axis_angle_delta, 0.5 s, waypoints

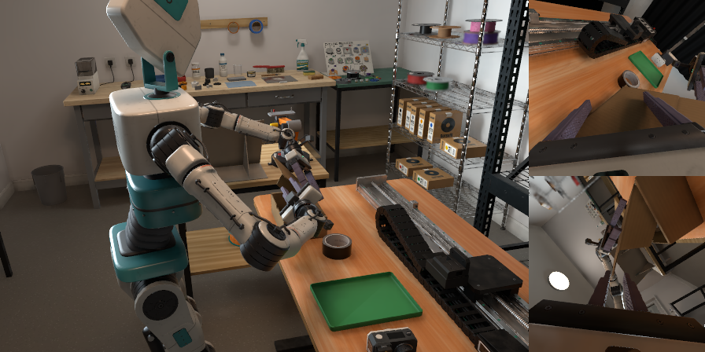R 434 -39 228, 19 98 0, -68 13 -72, 30. L 584 71 125, 5 -80 -60, -65 -49 58, 122. Base. Camera -122 -1246 825, 33 86 -39, 93 -38 -3

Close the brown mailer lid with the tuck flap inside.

right position: 1.3 5.1 0.9; rotation: 0.18 0.91 -0.38 4.6
left position: 0.0 0.0 0.0; rotation: 0.05 -0.98 -0.21 0.1
